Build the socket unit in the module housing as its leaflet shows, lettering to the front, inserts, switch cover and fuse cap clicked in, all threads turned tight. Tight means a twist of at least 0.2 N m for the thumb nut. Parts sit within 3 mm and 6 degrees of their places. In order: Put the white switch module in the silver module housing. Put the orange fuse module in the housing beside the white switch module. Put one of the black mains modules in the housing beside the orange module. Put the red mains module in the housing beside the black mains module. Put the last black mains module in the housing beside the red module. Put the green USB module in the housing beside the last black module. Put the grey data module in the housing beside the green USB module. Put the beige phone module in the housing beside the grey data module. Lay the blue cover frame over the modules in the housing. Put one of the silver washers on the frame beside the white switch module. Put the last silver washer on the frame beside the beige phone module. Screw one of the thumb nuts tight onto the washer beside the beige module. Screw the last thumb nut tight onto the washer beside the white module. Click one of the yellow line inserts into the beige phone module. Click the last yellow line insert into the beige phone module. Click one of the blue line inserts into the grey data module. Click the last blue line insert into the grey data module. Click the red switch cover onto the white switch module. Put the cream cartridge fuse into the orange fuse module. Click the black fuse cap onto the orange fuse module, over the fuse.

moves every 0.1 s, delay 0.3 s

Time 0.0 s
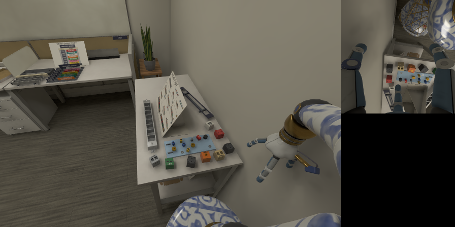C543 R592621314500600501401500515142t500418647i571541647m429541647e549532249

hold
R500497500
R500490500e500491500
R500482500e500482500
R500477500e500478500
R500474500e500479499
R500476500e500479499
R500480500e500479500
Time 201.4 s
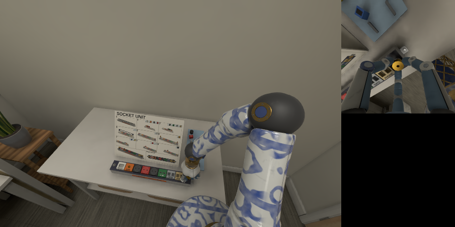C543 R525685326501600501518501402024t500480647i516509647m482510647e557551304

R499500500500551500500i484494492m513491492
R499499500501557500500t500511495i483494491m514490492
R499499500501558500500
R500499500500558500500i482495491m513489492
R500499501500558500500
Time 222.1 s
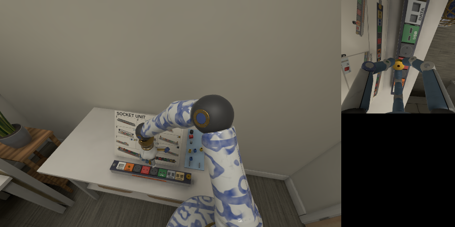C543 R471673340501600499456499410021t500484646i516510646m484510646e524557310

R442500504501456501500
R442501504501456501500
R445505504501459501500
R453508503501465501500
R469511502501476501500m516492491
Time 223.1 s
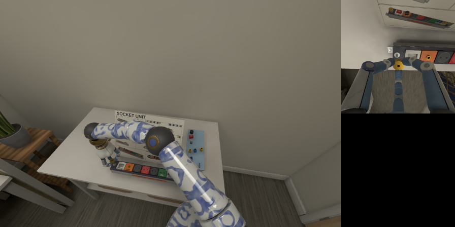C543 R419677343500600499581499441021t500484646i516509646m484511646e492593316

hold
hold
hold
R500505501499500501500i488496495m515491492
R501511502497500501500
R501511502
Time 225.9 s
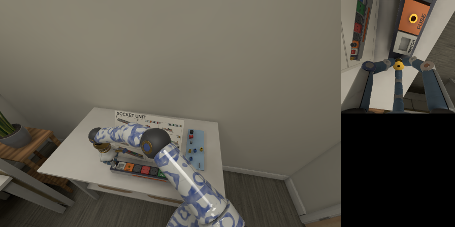C543 R419684344497600501450499413021t500484646i516510646m484511646e489591313

R501502499500555500500
R501502498500555500500
R501501499500555499500
R501501499500556499500
R500502499500555500500
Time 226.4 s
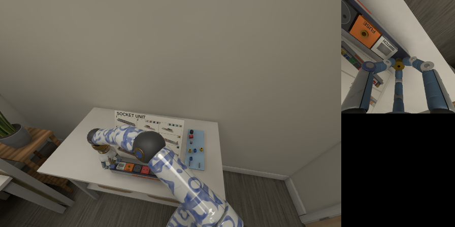C543 R419684343499600502400499499021t500484646i516510646m484511646e485589308

R500502499500555500500
R500502499500556499500
R500502500500556499500t501508496i487496495m515488491
R500501500500555500500t501508496i488497495
R501502500500555500500
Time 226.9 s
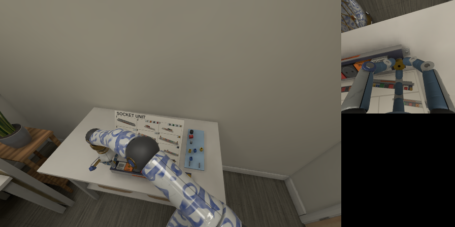C543 R418684343501600501448500586021t500485646i517511646m485512646e481589303

R501502500500556500500
R501501500500556499500e497503498
R501502501500555499500
R501502501500555500500t501509496i486497495
R501501500500555500500t501510496i487497495
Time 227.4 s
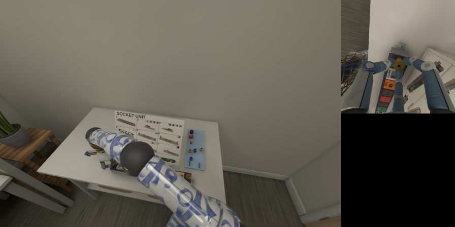C543 R418684343501600499548501588021t500484646i517510646m485511646e478590299

R501501501500556499500t501510496
R502502501500555499500t501510496m515490492
R502502500500553499500t501510495
R502501500500543500500t501510495
R502501500500529500500t501510495
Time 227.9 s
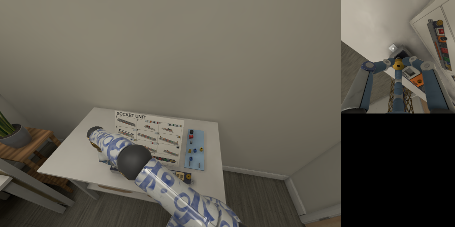C543 R418685344500600497600500494021t500483646i516510646m484510646e476591296

R502501500500515499500t501510495
Rt501510495
Rt501510495
Rt501510495
R501502500t501508497i491498497m512493494
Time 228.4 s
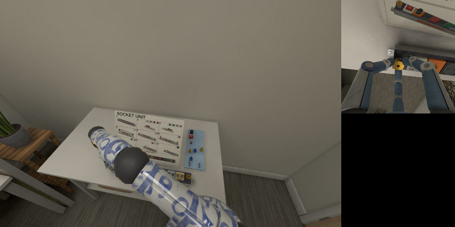C543 R418685344499600497586500449021t500483646i516510646m484510646e475591294

Rt500503499i497499499m504498498
R501501500500499500500t500499500i501500500m499500500
R501501500500497500500t500499500i501501500m499501500
R501502499500494500500t500498500i502501500m499501500
R501501499500485500500t500498500i502502500m499501500
R500500500500475500500t500497500m498501500
R500499500500460500500t500498499
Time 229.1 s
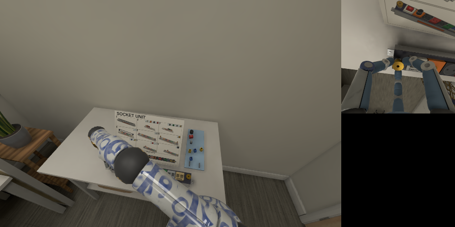C543 R418685344499600497588500453025t500481646i517510646m482511646e475591294

R500499500499449500500
R500499500499444500500t500499500i501500500
R500500500500442501500t500499501i502500500m499500500
R500499500500442501500t500498501
R500499500500442500500
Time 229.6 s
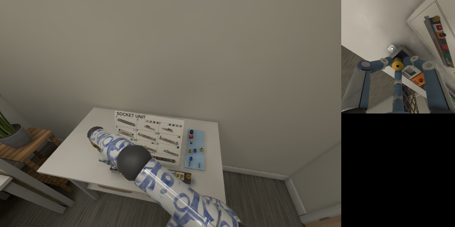C543 R418685344501600497598500518030t500478646i519512646m480512646e476592297

R500500500499442500500
R500500499499442500500i501501501
R501499500500443500500
R500499499500443501500
R500500499499442500500
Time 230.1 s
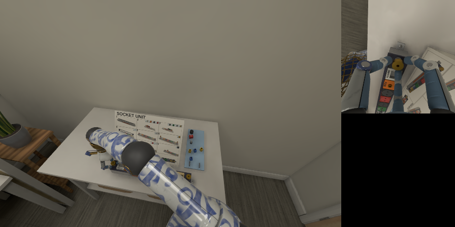C543 R418685344502600499529501596032t500476647i521512646m479512646e478592300

R500500500499442500500
R500500500500443500500
R500499500500443500500
R501499500500443500500
R501500499499443500500
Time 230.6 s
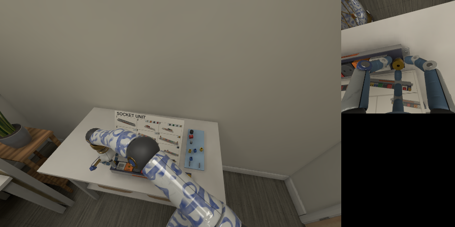C543 R418685344502600501429500571033t500476647i522513647m479512646e481590303

R501500499499442500500
R500500500500442500500
R500500500500442500500
R500499500500443500500
R500499500500443500500
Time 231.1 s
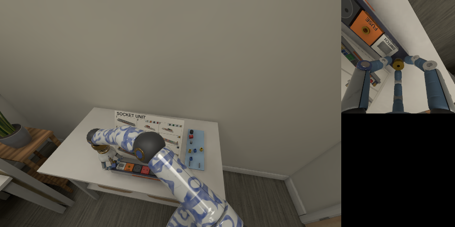C543 R418685343499600501405500470033t500476647i522513647m479512646e485590308

R500499500499442500500
R501500500499442500500
R501500500500445500500
R500499500500457501500
R500500500500472501500
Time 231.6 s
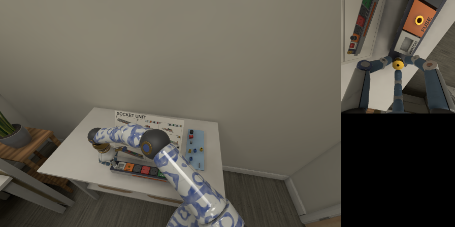C543 R418685343498600499482499402033t500476647i522513647m479512646e489592313

R500500500500486500500
hold
hold
hold
Rt500503500i497498500m502499500
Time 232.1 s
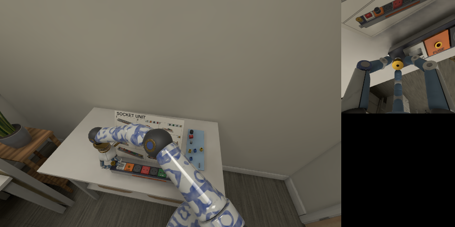C543 R418685343498600498539499408033t500476647i522513647m479512646e491595315

R500500500500501500500t500505500i495497500m504498500
R500500500500502500500t500505500i495497500
R501500500500503500500t500505500i495497500m504498500
R501500500500505500500t500499500i495497500m504498500
R500500500500509500500t500499499i499499499m504498500
R500499500500516500500t500506497i494496496m506497497
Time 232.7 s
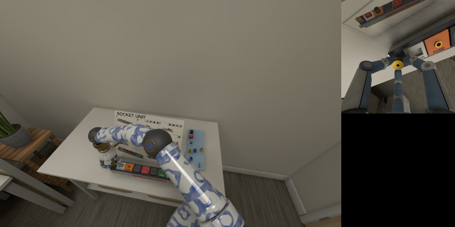C543 R418685343498600498537499407026t500479647i518510647m482510647e490595315

R500500500500526500500t500512496i487493493m511493494
R500500500500540500500t500515494i481491490m516490490
R500499500500551500500t500512495i483492491m514490491
R500499499501556500500t500512494i482492490m515489490
R500499500501557500500e495495494
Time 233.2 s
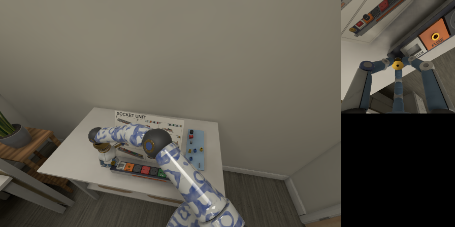C543 R418685343498600499512499401021t500481646i517508647m485510647e490593314

R500499500500557500500i482493491m515489491
R500499500500557500500
R500499500500558500500
R500499500500558500500
R500499500500557500500
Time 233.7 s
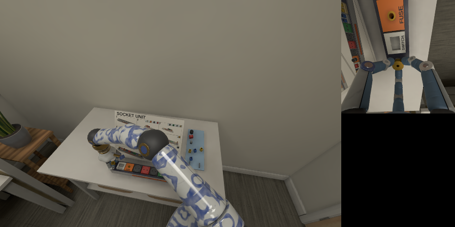C543 R418685343498600501421499438020t500482646i516508646m485510646e487590310

R500499500500557500500
R501499501500557500500
R501499500500557499500
R501499500500557499500
R501499500501558500500t500512495i481493491
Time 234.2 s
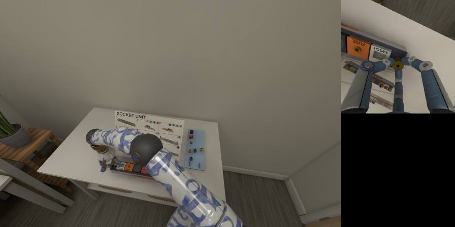C543 R418685343501600501409500541020t500482646i516508646m485510646e483590305

R501499500501557500500
R501499500500557500500
R502500500500558500500
R502500500500557499500
R502499500500557499500
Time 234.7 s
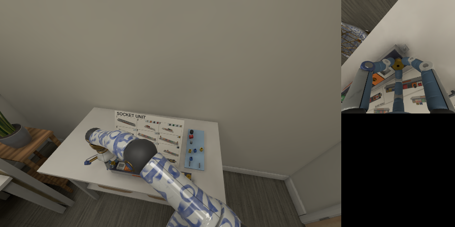C543 R418685343502600499504501600020t500482646i516508647m485511646e479591301

R502499500500557499500i481494490
R502500499501557499500
R501500499501557499500
R501499499500557500500
R501499499500555500500m515490491
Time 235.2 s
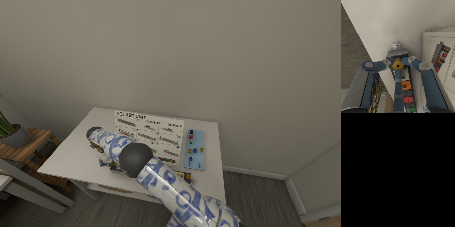C543 R418685344501600497585501553020t500482646i516508647m485510646e477592298

R501499499500544499500
R501499499500529499500
R500499499500514500500
R500499499500504500500
hold
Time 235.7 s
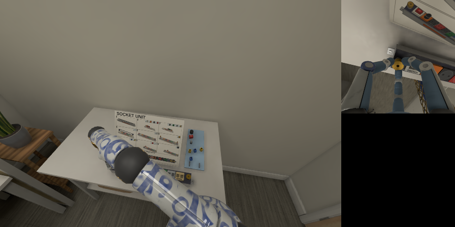C543 R418685344499600497591500458020t500482646i515509646m484510646e475591294

hold
Rt500506497i490497496m508495496
R500499499500499500500t500499500i499500500m501500500
R500499499500497500500i501500500m499500500
R500500499500494500500t500499500i501501500m499501500
R501500499500486500500t500498499i501501499m498501499
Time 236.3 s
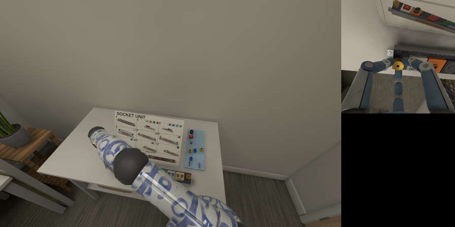C543 R418685344499600497585500447021t500482646i516509647m484510647e474591294

R501500500500475500500t500498500i501501500m498501500
R500500500500460500500t500496500i503502499m497502500
R500500500499448500500
R500499500499444500500t500498500m498501500
R500499500500443501500i502501500m499500500
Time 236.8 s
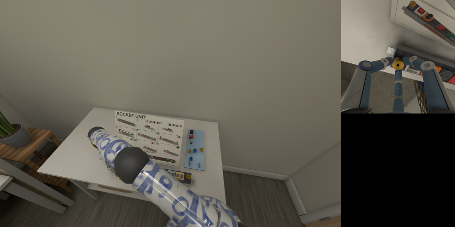C543 R418685343500600497597500475027t500478646i518510647m482512646e475591295

R501499500500443501500
R501500500499443500500
R500500500499443500500m499500500
R499500500500443501500
R500499500500443501500
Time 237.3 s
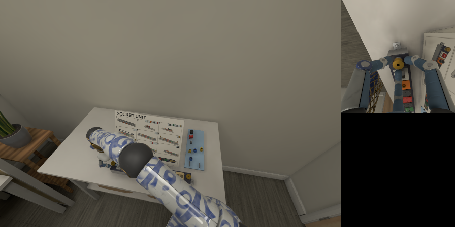C543 R418685343502600498569500572033t500476646i521512646m480513647e477591298

R501499500500442500500
R500500500500442500500
R500500499499443500500
R501500499499443500500
R501500500500442500500
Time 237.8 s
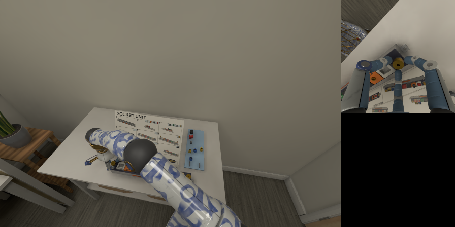C543 R418685343502600501459500591033t500476646i521512646m479513647e480590302

R500499500500442500500
R500499500500443500500
R500500500500443500500
R500500500499443500500
R500500500499442500500
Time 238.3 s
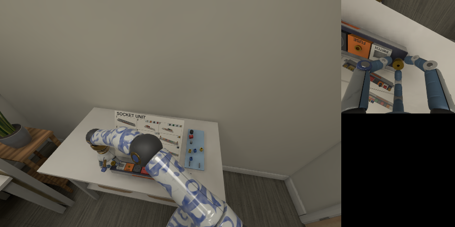C543 R418685343500600502400500506033t500476646i521512646m479513647e484589306

R501500500500443500500
R501499500500443500500
R500499500500443500500
R500500500500443501500
R500500499500445500500
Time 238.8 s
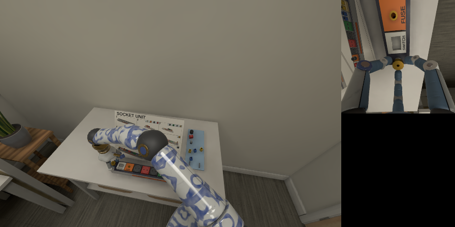C543 R418685343498600500448500414033t500476646i521512646m479513647e488591311

R500499500500456500500
R500500500500471500500
R500500500500486500500
hold
hold
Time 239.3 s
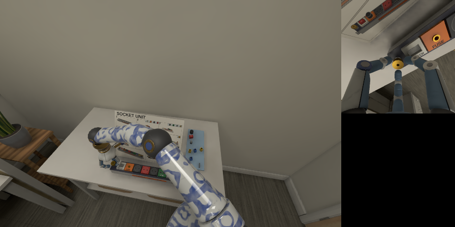C543 R418685343498600499532499405033t500476646i521512646m479513647e490594315

hold
Rt500504500i496498500m504497500
hold
R501500500500502500500t500504500i496498500m504497500
R501500500500503500500t500505500i496498500m505497500
R500500500500505500500t500499500i496498500
